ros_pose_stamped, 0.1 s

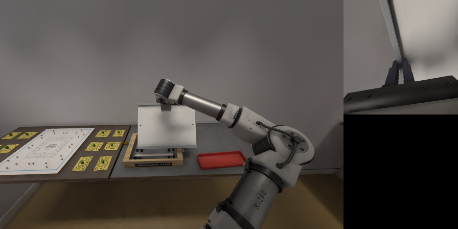R 828 38 297, 77 4 -63, -63 -3 -77, 12. Base. Camera 260 1 590, 84 1 -54, 1 -100 0
pose: {position: {x: 0.8275, y: 0.0384, z: 0.2970}, orientation: {x: -0.654, y: 0.624, z: -0.295, w: 0.310}}
gripper: {position: 0.0116}
base: {forward: 0.0000, left: 0.0000, turn_left: 0.000}

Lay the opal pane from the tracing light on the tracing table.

pose: {position: {x: 0.8507, y: -0.0072, z: 0.3069}, orientation: {x: -0.642, y: 0.618, z: -0.313, w: 0.328}}
gripper: {position: 0.0000}
base: {forward: -0.0001, left: -0.0001, turn_left: 0.000}
